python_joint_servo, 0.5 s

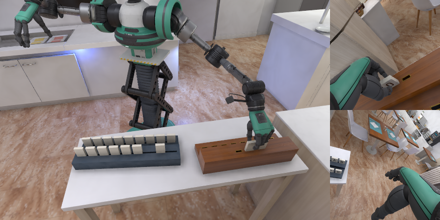R joints 109 62 -74 113 -99 92 -130, 462 -221 466, 0 0 -100, 100 0 0, 96, tips 15 -12 123, 21 106 124, 4 106 125, -13 107 122, -28 104 102. L joints -4 55 29 71 49 -56 2, 402 710 128, 4 2 -100, -83 -55 -5, 13, tips 15 -27 125, 15 -67 125, 7 -43 72, -10 -40 66, -22 -39 59. Torso joints 338. Base. Camera 985 608 731, -69 -33 -64, -40 92 -4
right.servo_j([1.908, 1.087, -1.292, 1.978, -1.730, 1.605, -2.277])
right.gripper.move(0.096)
right.move_thumb(0.015, -0.012, 0.123)
right.move_index(0.021, 0.106, 0.124)
right.move_middle(0.004, 0.106, 0.125)
right.move_ring(-0.013, 0.107, 0.122)
right.move_little(-0.028, 0.104, 0.102)
left.servo_j([-0.062, 0.959, 0.500, 1.246, 0.854, -0.982, 0.036])
left.gripper.move(0.013)
left.move_thumb(0.015, -0.027, 0.125)
left.move_index(0.015, -0.067, 0.125)
left.move_middle(0.007, -0.043, 0.072)
left.move_ring(-0.010, -0.040, 0.066)
left.move_little(-0.022, -0.039, 0.059)
torso.move(0.338)
base.move(0.000, 0.000, 0.000)

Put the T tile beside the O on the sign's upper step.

right.servo_j([1.908, 1.088, -1.292, 1.978, -1.730, 1.604, -2.277])
left.servo_j([-0.088, 0.987, 0.542, 1.401, 0.823, -1.108, 0.149])
left.move_index(0.015, -0.066, 0.125)
left.move_middle(0.007, -0.044, 0.074)
